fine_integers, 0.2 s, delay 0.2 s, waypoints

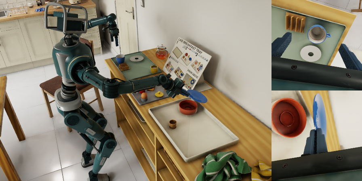R 585 -531 150, 78 -17 -60, 59 -14 80, 3. L 420 332 215, 0 0 -100, -1 100 0, 110. Base. Camera -112 -1535 976, 29 79 -55, 92 -38 -6
58527,-53087,14956,18179,14468,7267,295,41969,33199,21471,175,-31412,70,11000,0,0,0

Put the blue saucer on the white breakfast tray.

58336,-58735,14404,18816,13371,6723,0,41962,33222,21507,178,-31364,236,11000,-9,-58,3
